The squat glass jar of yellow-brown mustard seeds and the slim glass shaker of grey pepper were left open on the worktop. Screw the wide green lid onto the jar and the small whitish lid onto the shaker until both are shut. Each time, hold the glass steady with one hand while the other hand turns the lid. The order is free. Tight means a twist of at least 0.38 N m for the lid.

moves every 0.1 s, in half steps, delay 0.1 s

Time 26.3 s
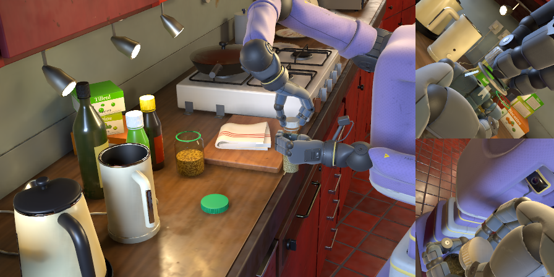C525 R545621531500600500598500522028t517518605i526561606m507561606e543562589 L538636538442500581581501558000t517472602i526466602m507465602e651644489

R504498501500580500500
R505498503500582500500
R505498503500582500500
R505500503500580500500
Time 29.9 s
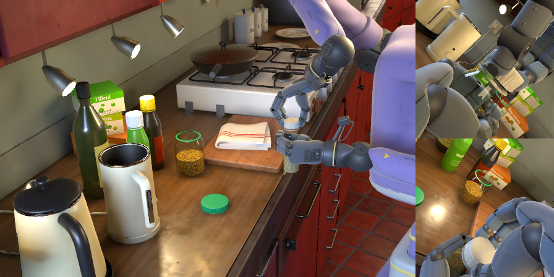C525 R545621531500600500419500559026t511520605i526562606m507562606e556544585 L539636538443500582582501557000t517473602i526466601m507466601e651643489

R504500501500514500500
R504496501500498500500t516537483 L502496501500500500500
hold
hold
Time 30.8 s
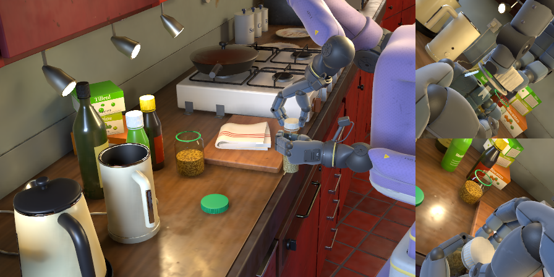C525 R545621531499600500418500557027t513519605i526562606m507562606e555545585 L539636538444499583583501556000t517473602i526465602m507465602e651643489

R502498501500484500500 L502496501t500503500i500497500m500497500
Lt500504500i500494500m500494500
Lt500519503i500470503m500470503
Lt500535502i500457503m500458503
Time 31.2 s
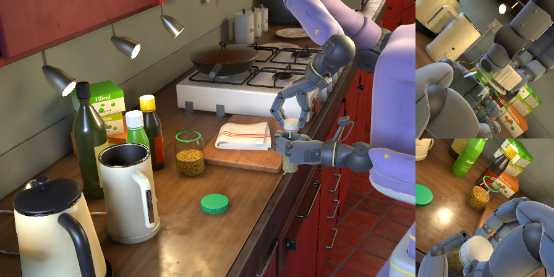C525 R545621531499600500412500548028t521518606i526562606m507562606e552547588 L539636538443499582582501557003t517478602i526459602m507459602e651643489

Rt506538483 Lt501537498i500456500m500464503
Lt502524496i500479500m500481501
Lt502511495i500494500
Rt503539483i500473488 Lt501503498i500501501
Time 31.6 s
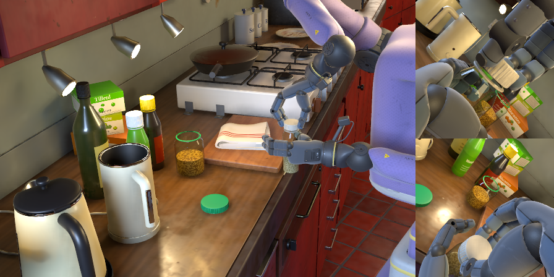C525 R545621531499600500413500549028t523518606i526562606m507562606e552547587 L539636538443500582582501557083t518516602i526418606m507418606e651643489

Lt501499500
Lt502497501
Lt499493503
R497496509e487516512 Lt498493503
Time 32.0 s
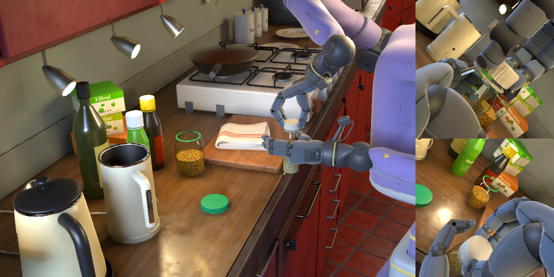C525 R545621531499600500413500549028t521518606i526562606m507562606e552547587 L539636538443500582582501557081t520515602i526419607m507419607e651643489

R489496520500498500500t504538483e476530530 Lt498494503
R477496536500496500500e475532549 Lt499494502
R467496550500492500500 Lt499493501
R452496556498482501500t504538483e490524584 Lt500492501
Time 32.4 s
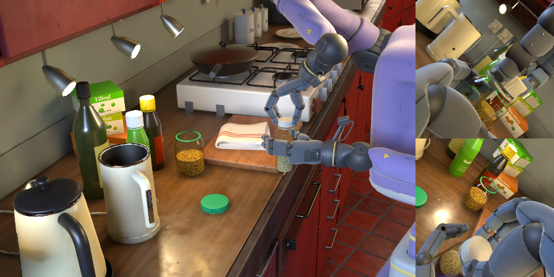C525 R541621537500600500412500547028t520518606i526562606m507562606e549552594 L538636538443500582582501557073t517507605i526419607m507419607e651643489

R436496552498472501500e490536595
R420496532501464502500e489548583 Lt500497500
R409496508501458502500
R405494490501458502500
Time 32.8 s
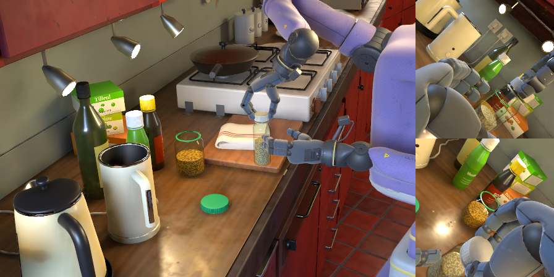C525 R525621546500600499404500527028t517518605i526562606m507562606e546560613 L539636539443500582582501557066t517501606i526419607m507419607e651643489

R409494481501458502500
R415502479499462502500
R420514482499468502500
R442528486498478501500
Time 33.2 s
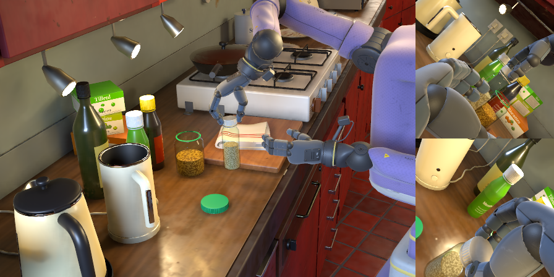C525 R505622542500600499400500498028t517518605i526562606m507562606e544567618 L539636538443500582582501557066t517500606i526419607m507419607e651643489

R468538491500488500500
R488538495
R499530498
R504516499t506538483
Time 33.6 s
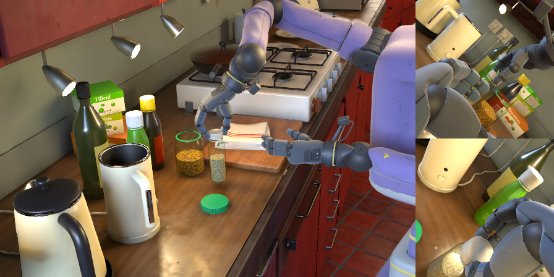C525 R498630541500600500401500490028t517518605i526562606m507562606e542570616 L538636538443500582582501557066t517500606i526419607m507419607e651643489

R504504501498500501500
hold
hold
R504494499
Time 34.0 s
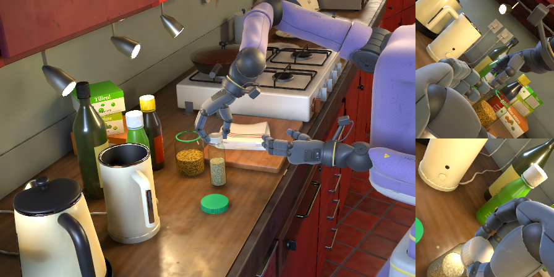C525 R498632541500600499401500490027t515519605i526562606m507562606e542571616 L539636538443500582582501557066t517500606i526419607m507419607e651643489

R504498499
R504502499501500502500
R504506501
R504508501
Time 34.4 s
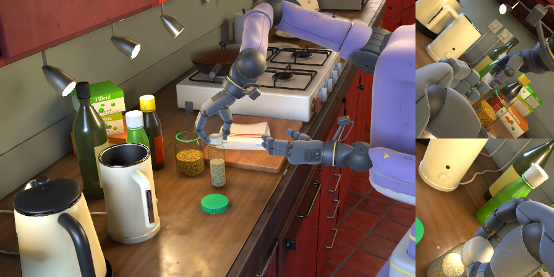C525 R498633540499600499401499490027t515519605i526562606m507562606e542571616 L539636538443500582582501557066t517500606i526419607m507419607e651643489

R502508501
R502496501
hold
hold
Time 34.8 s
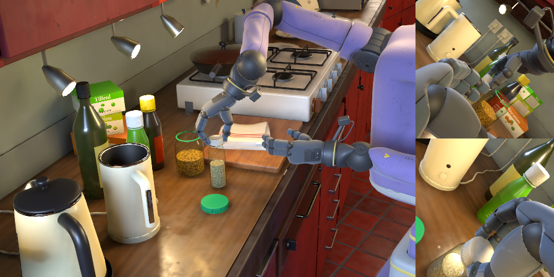C525 R498634540499600499401499490027t515519605i526562606m507562606e542571615 L539636538443500582582501557066t517500606i526419607m507419607e651643489

R504496501
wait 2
Rt507533487i500476491m500486496 Lt500504500i500496500m500496500
R502496501500498500500t503515497i500490497m500494499 Lt500513497i500484497m500484497
Rt500499500i500501500m500501500 Lt500520492i500479493m500479493
R504496501500502500500t500497500i500503500m500503500 Lt499517493
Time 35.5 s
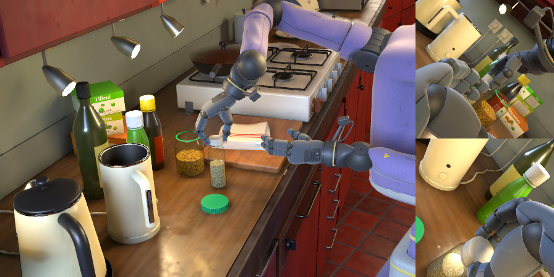C525 R498634541499600499401499489028t515519605i526562607m507562607e542572616 L539636538443500582582501557076t517505605i526414606m507414606e651643489

Rt500496500i500505500m500505500
R504492499t501486499i500514499m500514499 Lt500504498
R502478501t502475499i500526499m500523500
R498464507500496500500i500521500m500520500
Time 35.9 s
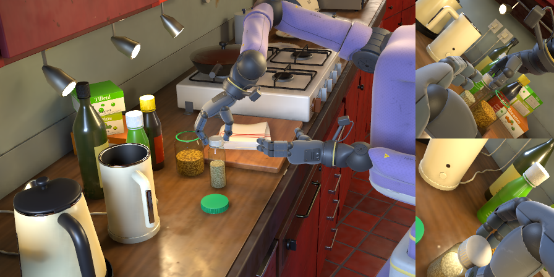C525 R498633540499600499400499490041t515512605i526569607m507569607e542571615 L539636538443500582582501557083t516522599i526398600m507398600e651643489

R482454524500480500500t501487499i500512500
R464452542501462502500
R458468550501450502500
R462486547501442502500
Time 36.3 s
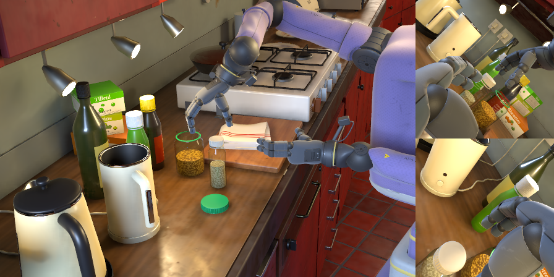C525 R494625545499600499403499476082t517491605i526589607m507589607e544574623 L539636538443500582582501557083t517522599i526397600m507397600e651643489

R463498542501440502500
R463506542502440501500
R464512542502442501500
R471516536501452502500
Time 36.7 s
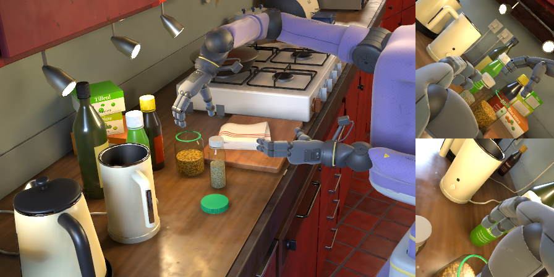C525 R485625555500600500422500437082t517491605i526589607m507589607e545585632 L538636538443500582582501557083t517522599i526397600m507397600e651643488

R482524524501464502500
R493522512501476502500
R500510506
hold
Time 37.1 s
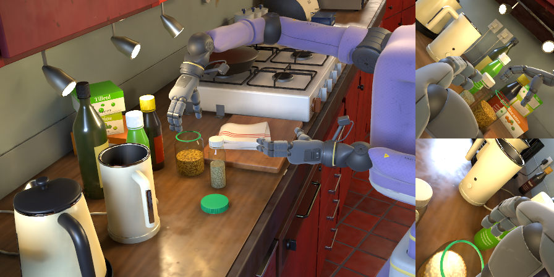C525 R480630560500600500443500418082t517491605i526589607m507589607e545588632 L538636538443500582582501557083t517522599i526397600m507397600e651643488

hold
hold
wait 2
R506496498
hold
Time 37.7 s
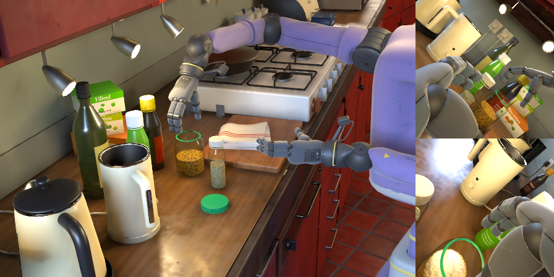C525 R480631561500600500443500418082t517491605i526589607m507589607e545588632 L539636538443500582582501557083t517522599i526397600m507397600e651643488

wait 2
R504498501
R503502503
R501506504
R501506504
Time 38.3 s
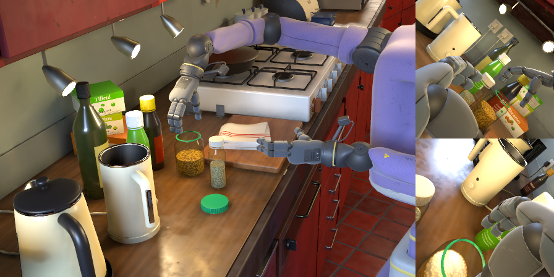C525 R480631560499600500443500418082t517491605i526589607m507589607e545588632 L539636538443500582582501557083t517522599i526397600m507397600e651643489

R502506501
R504506501
R504506501
R504506501
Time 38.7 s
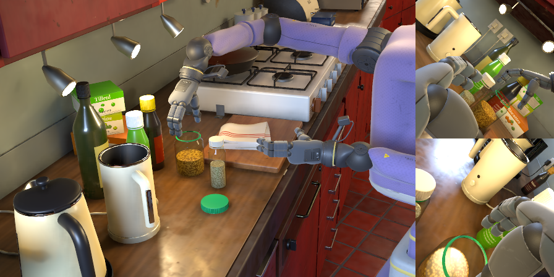C525 R480633561500600500443500418082t517491605i526589607m507589607e545589632 L539636538443500582582501557083t517522599i526397600m507397600e651643488

R504506501
R504506501
R504504501
R504504501
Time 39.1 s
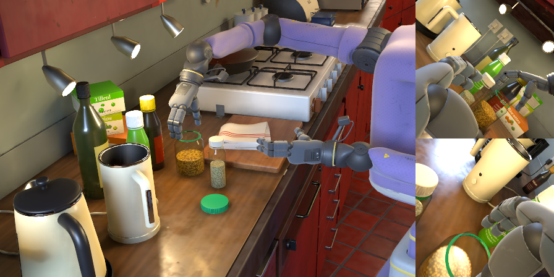C525 R480635561500600500443500418082t517491605i526589607m507589607e545589632 L539636538443500582582501557083t517522599i526397600m507397600e651643488

R504506501
R504506501
R504506501
R504506501
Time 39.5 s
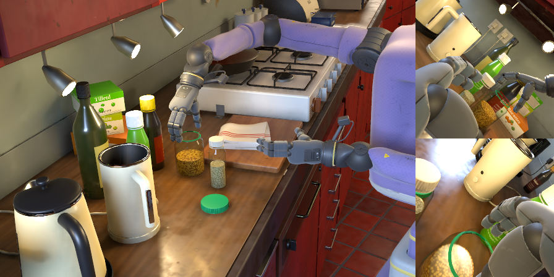C525 R480637561500600500443500418082t517491605i526589607m507589607e545589632 L539636538443500582582501557083t517522599i526397600m507397600e651643488

R504504501
hold
hold
hold
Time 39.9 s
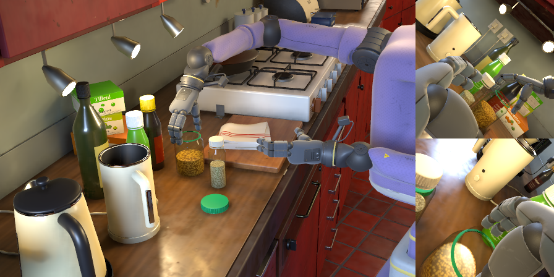C525 R480639561500600500443500418082t517491605i526589607m507589607e544590632 L539636538443500582582501557083t517522599i526397600m507397600e651643488

Rt500515501i500489500m500489500
Rt500516501
Ri500489500m500489500
Rt500511500i500489500m500489500
Rt500497500i500488500m500488500
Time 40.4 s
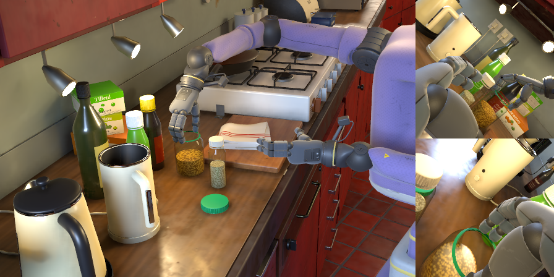C525 R480639561500600500443500418057t517505606i526577607m507577607e545590632 L539636538443500582582501557083t517522599i526397600m507397600e651643488

Rt500510500i500497500m500499500
Rt502529496i500489498m500496499
Rt503545489i500480495m500492498
Rt504544487i500473493m500487498
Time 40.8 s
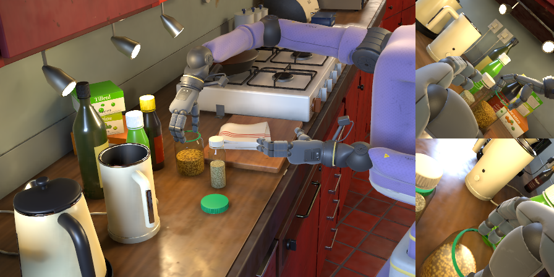C525 R480639561500600500443500418053t516507606i526576607m507576607e545590632 L539636538443500582582501557083t517522599i526397600m507397600e651643488

Rt505542487i500470492m500483497
Rm500482497
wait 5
R504482501
R506466500
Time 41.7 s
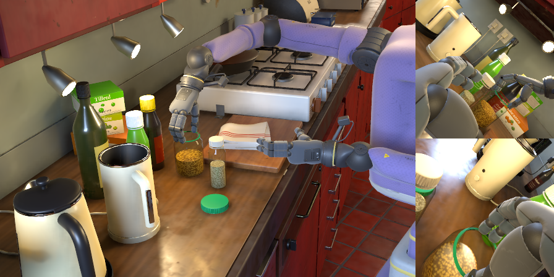C525 R480639561500600500443500418052t516509606i526576607m507576607e544590632 L539636538443500582582501557083t517522599i526397600m507397600e651643488

R515446502500500500500
R531436505
R559442510500498500500
R583460513
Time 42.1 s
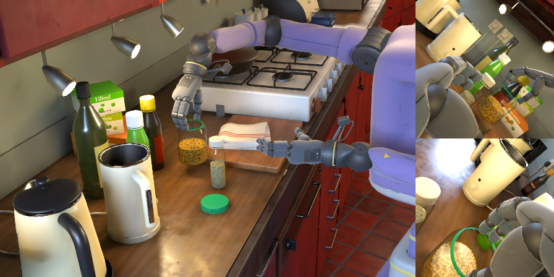C525 R484628561500600500443500418051t513509605i526576607m507576607e546590634 L538636538443500582582501557083t517522599i526397600m507397600e651643488

R598476515t509540488m500483497
R602484514t510539488i500471492
R603488503e520562513
R603488488i500472493e515534510
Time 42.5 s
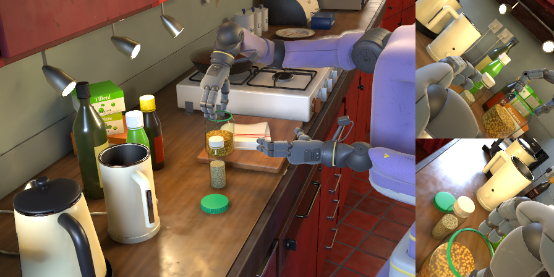C525 R503624564500600500443500418051t514509606i526576607m507576607e550610640 L538636538443500582582501557083t517522599i526397600m507397600e651643488

R598490471e502506501
R591488456t508539489m499484498e493480498
R584492444e484452494
R577492437499498498500e480426489
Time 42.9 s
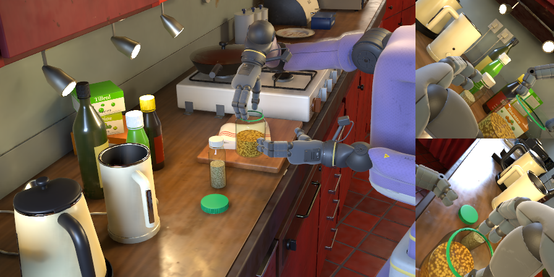C525 R523623557499600500443500418052t516509606i526576607m507576607e552614641 L538636538443500582582501557083t517522599i526397600m507397600e651643488

R566496441e478418483
R553492447499500498500
R539498455
R529494464t508541487i500471492
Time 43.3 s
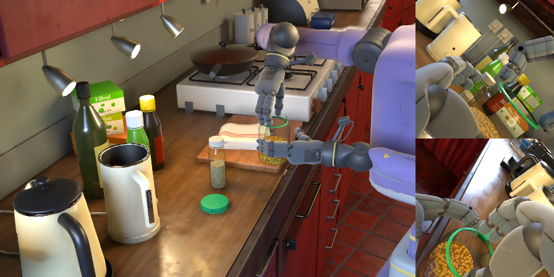C525 R535623544500600501444501417052t516509606i526576607m507576607e547597638 L539636538443500582582501557083t517522599i526397600m507397600e651643489

R525496472
R522494477
R514496485 Lt499500499
hold
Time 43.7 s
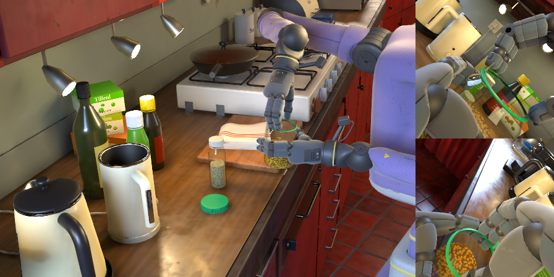C525 R539623538500600501444500417052t517509606i526576607m507576607e546584633 L539636538443500582582501557083t517522598i526397600m507397600e651643489

Lt500500499
hold
R504494501t507540488i500472493 Lt500501500i500505504m500505504
L504498499t500501500i500511507m500511507
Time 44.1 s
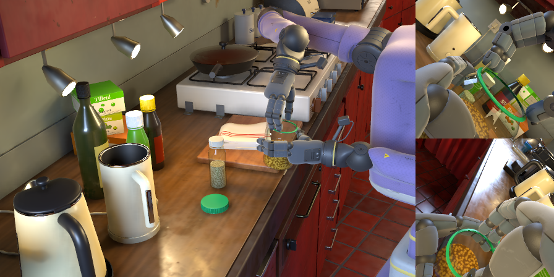C525 R539623538500600500444500417052t517509606i526576607m507576607e546583633 L539636538443500582582501557083t517522597i526397600m507397600e651643488

L506498498i500512506m500512506
L508496498i500513503m500513503
L508496498i500512501m500512501
Li500512500m500512500
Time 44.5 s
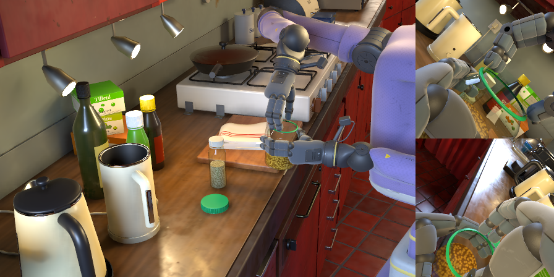C525 R540623538500600500444500417052t516509606i526576607m507576607e546583633 L539636538443500582582500557083t517523598i526412606m507412606e651643488

L506498498i500512500m500512500
Lt500494503i500504500m500501500
Rt507541487i500471492 Lt500479508i500513500m500505500
Lt501464510i500524498m500511500
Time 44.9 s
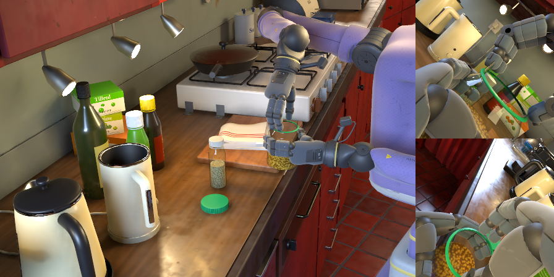C525 R540623538500600500444500417052t518508606i526576607m507576607e546583633 L540636538443500582582500557083t517523598i526417606m507417606e652643487

Lt502463508i500530496m500517500
Lt501469505i500532495m500519499
Li500533495
Lt500474503i500532494
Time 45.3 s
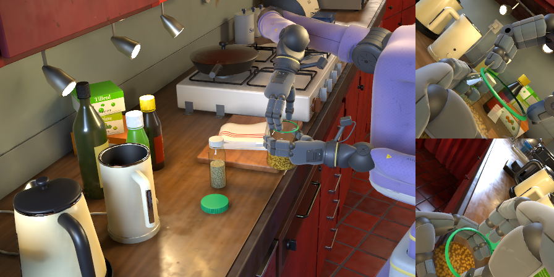C525 R539623538500600500444500417052t519508606i526576607m507576607e546583633 L540636538443500582582501557074t518508604i526418607m507418607e652644487

hold
Rt504532493i500477496m500488499
R504496501500498500500t501511499i500492499m500496500
Rt500499500i500501500m500501500
Rt500497500i500503500m500503500 Lt499477502m500518499
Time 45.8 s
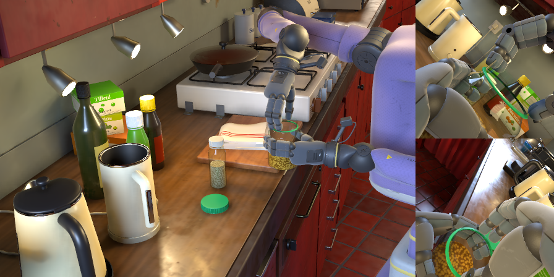C525 R539623538500600500444500417053t518508606i526577607m507577607e546583633 L540636537442500582582501558072t518505605i526418607m507418607e652644488

Rt501495500i500505500m500505500
R504494501500500500500t500481498i500515500m500513500 Lt498478502
R504492501t499483498i500515499
R502480501t499490499i500509500m500506500
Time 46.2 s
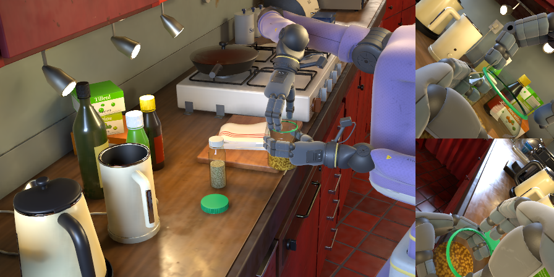C525 R539622538500600500444500417068t518500606i526584607m507584607e546583633 L540636537443500582582501557072t517505605i526418607m507418607e652644488

R498468499500502500500t499499500i500500499m500499500 L504494501
R480456487500508500500i500497500
R457452475500516500500t500502501i500498500m500498500
R432464462500532500500 Lt499479502
